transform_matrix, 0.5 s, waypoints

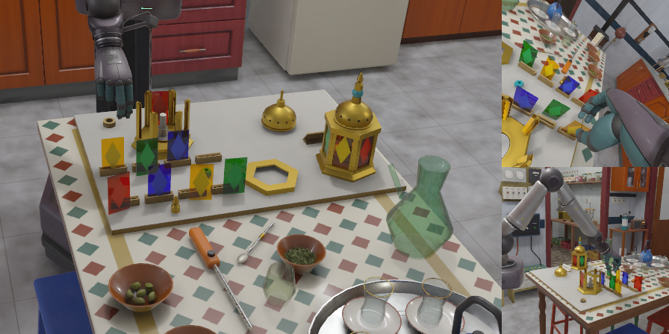R 631 66 162, 9 3 -100, 96 26 10, 16, tips 15 31 124, 24 62 125, 6 62 125, -10 40 66, -21 39 60. Camera 2153 218 1039, -83 8 -55, 4 100 8
matrix: -0.266 0.960 0.091 0.631 0.964 0.265 0.028 0.066 0.002 0.095 -0.995 0.162; gripper: 0.016; thumb: 0.015 0.031 0.124; index: 0.024 0.062 0.125; middle: 0.006 0.062 0.125; ring: -0.010 0.040 0.066; little: -0.021 0.039 0.060

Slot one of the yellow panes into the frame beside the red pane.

matrix: -0.274 0.957 0.094 0.666 0.962 0.273 0.029 0.046 0.003 0.099 -0.995 0.139; little: -0.022 0.039 0.060
